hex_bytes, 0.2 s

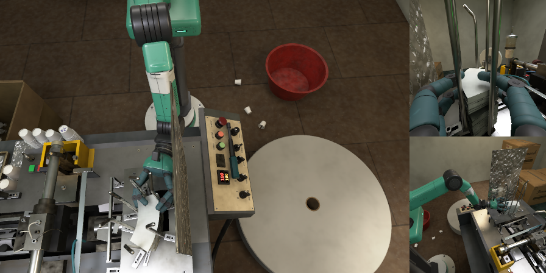R -151 759 136, -20 2 -98, -98 0 20, 22, tips 18 -31 145, 18 8 139, -18 36 146, -18 -36 146. Camera 1832, 1 91 42, 100 -1 0

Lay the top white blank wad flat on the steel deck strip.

9947FC80380577683AF28800800800800800800800800800800800800
